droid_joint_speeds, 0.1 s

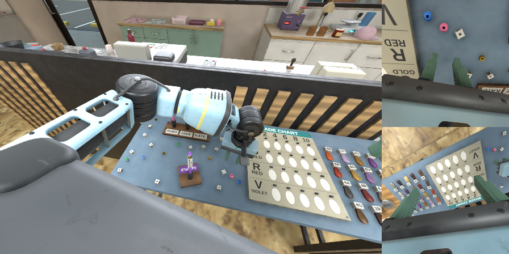R joints 130 57 -83 114 -69 108 -120, 399 -280 1180, 0 0 -100, 0 100 0, 110. L joints 103 8 -101 83 -94 78 -104, 472 -13 893, 0 1 -100, 0 100 1, 31. Torso joints 468. Base. Head 22 47. Camera 146 30 1387, 63 26 -73, 38 -92 0

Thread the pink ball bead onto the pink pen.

[0.00, 0.00, 0.00, 0.00, 0.00, 0.00, 0.00, 0.00, -0.03, 0.06, 0.03, 0.17, -0.08, -0.06, 0.81, 0.71, 0.000, 0.000, 0.000, 0.00, 0.00, 0.00]
